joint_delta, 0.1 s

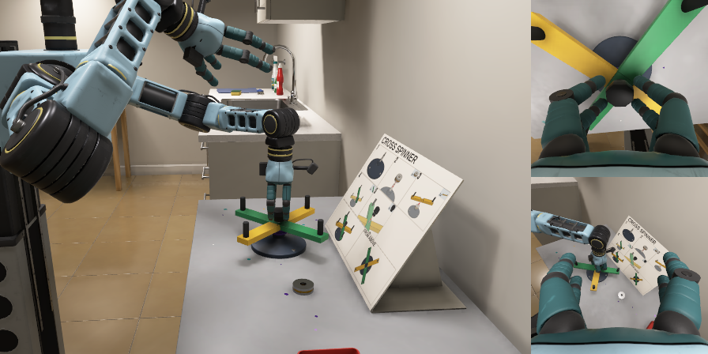R joints 56 72 -10 142 -89 74 -75, 405 -158 455, 70 52 -50, 69 -69 24, 112, tips 19 -66 131, 19 66 131, -19 66 131, -19 -66 131. L joints 67 9 -72 70 63 -95 134, 516 11 96, 0 1 -100, -22 -97 -1, 36, tips 19 26 131, 19 -26 131, -19 -26 131, -19 26 131. Torso joints 718. Base. Camera 321 -1037 502, 15 95 -29, 99 -15 1

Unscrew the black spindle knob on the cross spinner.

R501499499500500501500500 L526508461501536521176499t500500499i500500500m500500500r500500500 B500500500
